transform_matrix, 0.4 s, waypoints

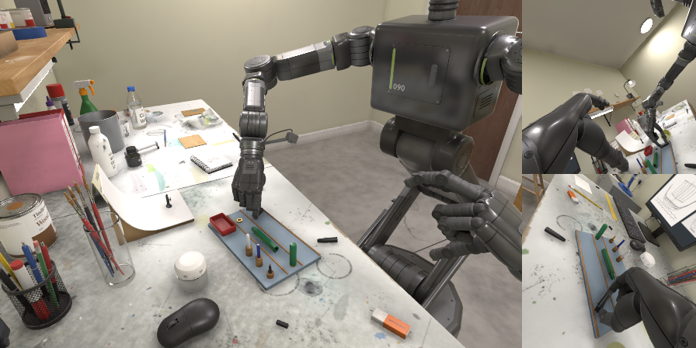R 533 -103 27, 0 -1 -100, 67 74 -1, 15, tips 15 25 123, 15 66 125, 6 43 69, -10 41 62, -21 39 56. L 499 302 225, 15 -89 -42, -8 42 -91, 96, tips 15 12 123, 23 -106 124, 6 -106 125, -10 -40 66, -21 -39 59. Base. Camera 898 478 511, -48 -73 -48, -82 57 -4
right matrix: -0.739 0.674 -0.004 0.533 0.674 0.739 -0.008 -0.103 -0.003 -0.009 -1.000 0.027; gripper: 0.015; thumb: 0.015 0.025 0.123; index: 0.015 0.066 0.125; middle: 0.006 0.043 0.069; ring: -0.010 0.041 0.062; little: -0.021 0.039 0.056
left matrix: -0.985 -0.077 0.152 0.499 -0.170 0.417 -0.893 0.302 0.005 -0.906 -0.424 0.225; gripper: 0.096; thumb: 0.015 0.012 0.123; index: 0.023 -0.106 0.124; middle: 0.006 -0.106 0.125; ring: -0.010 -0.040 0.066; little: -0.021 -0.039 0.059
base: 0.000 0.000 0.000

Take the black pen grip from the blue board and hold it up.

right matrix: -0.881 0.474 0.002 0.532 0.474 0.881 -0.003 -0.101 -0.004 -0.001 -1.000 0.028; gripper: 0.011; thumb: 0.015 0.027 0.124; index: 0.015 0.064 0.125; middle: 0.006 0.044 0.070; ring: -0.010 0.041 0.061; little: -0.022 0.039 0.057
left matrix: -0.985 -0.077 0.151 0.499 -0.170 0.417 -0.893 0.302 0.006 -0.906 -0.424 0.225
